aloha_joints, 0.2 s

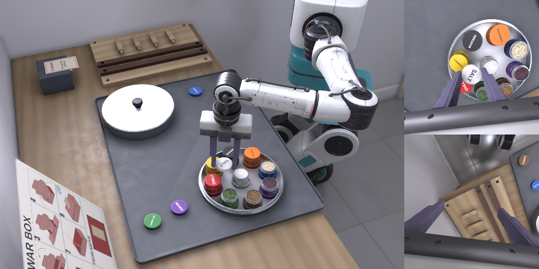R joints 125 17 -107 67 -57 98 -133, 514 -107 253, 0 0 -100, 0 100 0, 128. L joints 81 112 -75 109 95 -94 95, 256 571 82, 1 1 -100, -99 -12 -1, 46. Torso joints 268. Base. Camera 100 1378 983, 19 -69 -69, -97 -25 -1
[1.416, 1.949, -1.314, 1.899, 1.651, -1.647, 1.653, 0.36, 2.176, 0.295, -1.867, 1.169, -1.001, 1.709, -2.315, 1.00, 0.268, 0.000, 0.000, 0.000]

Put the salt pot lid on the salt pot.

[1.443, 2.068, -1.375, 1.983, 1.655, -1.618, 1.616, 0.28, 2.172, 0.299, -1.869, 1.181, -1.005, 1.699, -2.310, 1.00, 0.272, 0.000, 0.000, 0.000]
